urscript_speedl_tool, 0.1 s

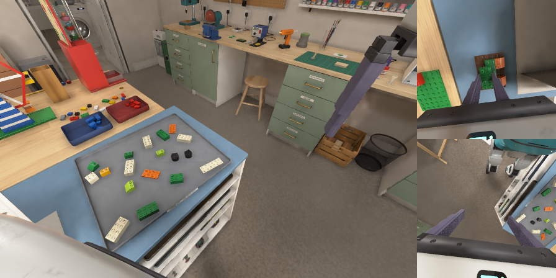R 269 180 183, 0 100 0, -94 0 34, 128. L -810 513 76, 0 100 -1, 71 0 -70, 30. Base. Head 20 45. Camera 1368, 0 71 71, 100 0 0

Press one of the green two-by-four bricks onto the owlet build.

speedl(in_tool([0.000, 0.000, 0.000, 0.00, 0.00, 0.00]), a=5) # right
rq_move(0) # right
speedl(in_tool([0.000, 0.000, 0.000, 0.00, 0.00, 0.00]), a=5) # left
rq_move(255) # left
set_base([0.000, 0.000, 0.00])
set_head([0.00, 0.00])
